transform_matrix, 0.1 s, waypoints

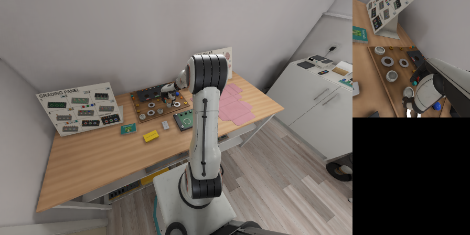R 673 -87 63, 0 1 -100, 83 55 0, 34, tips 21 28 176, 22 105 178, 8 61 105, -14 57 94, -30 55 85. Base. Camera 11 126 732, 58 -25 -78, -40 -92 0
matrix: -0.551 0.835 -0.001 0.673 0.835 0.551 0.007 -0.087 0.006 0.004 -1.000 0.063; gripper: 0.034; thumb: 0.021 0.028 0.176; index: 0.022 0.105 0.178; middle: 0.008 0.061 0.105; ring: -0.014 0.057 0.094; little: -0.030 0.055 0.085
base: 0.000 0.000 0.000

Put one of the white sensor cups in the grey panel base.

matrix: -0.540 0.842 -0.008 0.683 0.842 0.540 0.002 -0.096 0.006 -0.006 -1.000 0.049; gripper: 0.030; thumb: 0.021 0.030 0.176; index: 0.021 0.103 0.178; middle: 0.008 0.061 0.106; little: -0.029 0.055 0.085
